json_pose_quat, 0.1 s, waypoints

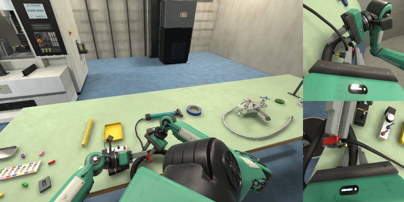R 306 -452 38, 35 49 -80, 93 -32 21, 28. L 292 -407 105, -62 -75 -24, -60 25 76, 10. Camera 92 -84 640, 37 -75 -54, -90 -44 0
{"right": {"position": [0.306, -0.452, 0.038], "rotation": [0.095, -0.753, -0.576, -0.303], "gripper": 0.028}, "left": {"position": [0.292, -0.407, 0.105], "rotation": [0.615, 0.613, -0.496, -0.006], "gripper": 0.010}}

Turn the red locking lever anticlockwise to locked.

{"right": {"position": [0.306, -0.456, 0.038], "rotation": [0.099, -0.748, -0.583, -0.302], "gripper": 0.019}, "left": {"position": [0.305, -0.395, 0.118], "rotation": [0.614, 0.613, -0.496, -0.008]}}
